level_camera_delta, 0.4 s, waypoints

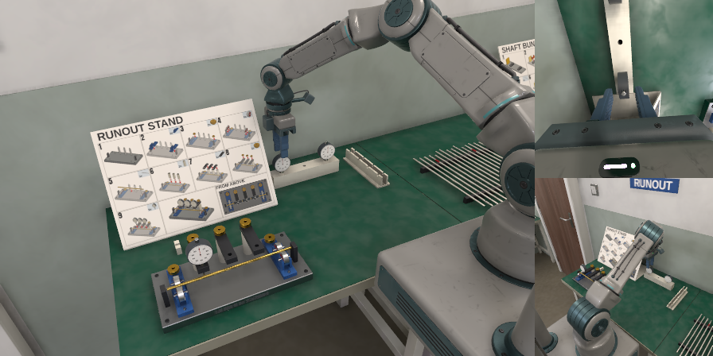R 6 553 989, 0 100 0, 38 0 -93, 36. Base. Camera 668, -3 55 84, 100 6 0

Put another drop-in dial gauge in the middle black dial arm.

R500532500500501499500 B500500500
